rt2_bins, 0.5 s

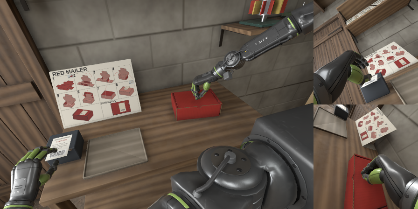R 506 18 961, 7 9 -99, 56 82 11, 0, tips 14 44 123, 22 51 126, 4 51 126, -13 51 122, -27 53 109. L 338 629 971, 88 -20 -43, -44 1 -90, 26, tips 15 -26 124, 21 -67 126, 4 -67 126, -13 -68 121, -28 -69 109. Base. Camera -64 351 1379, 80 -17 -57, -26 -96 -8

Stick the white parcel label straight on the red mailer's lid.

0 129 128 128 128 128 128 255 128 127 128 128 129 128 128 128 128 128 128 128 128 128 128 139 151 109 128 126 130 185 128 128 128 128 128 128 128 128 128 128 128 128 128 128 128 128 128 128
